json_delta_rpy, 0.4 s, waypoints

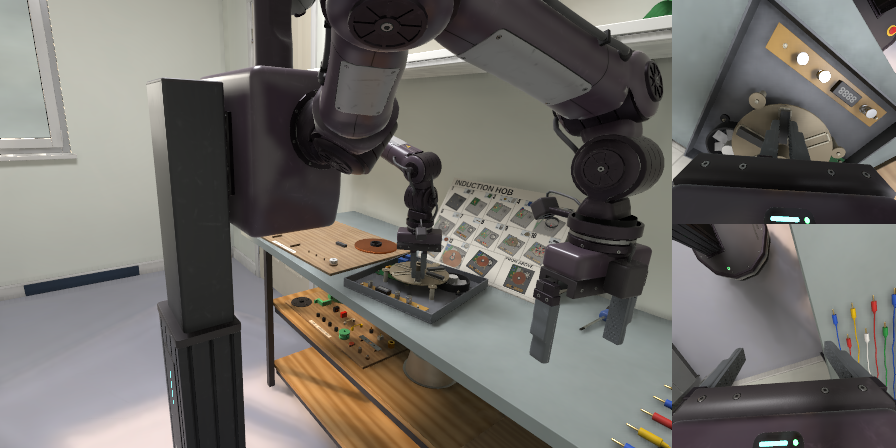R 202 -521 212, 0 0 -100, 97 -25 0, 110. L 456 -26 65, 8 1 -100, -65 76 -4, 12. Base. Camera -275 -693 466, 55 79 -27, 83 -56 2

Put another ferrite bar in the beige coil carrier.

{"right": {"position": {"x": -0.4, "y": 0.4, "z": 0.3}, "rotation": {"roll": 0.0, "pitch": -0.2, "yaw": 0.0}}, "left": {"position": {"x": 1.6, "y": 0.2, "z": -2.8}, "rotation": {"roll": -0.6, "pitch": 3.9, "yaw": 0.0}, "grip": 0.08}, "base": {"forward": -0.1, "left": 0.6, "turn_left": 0.0}}
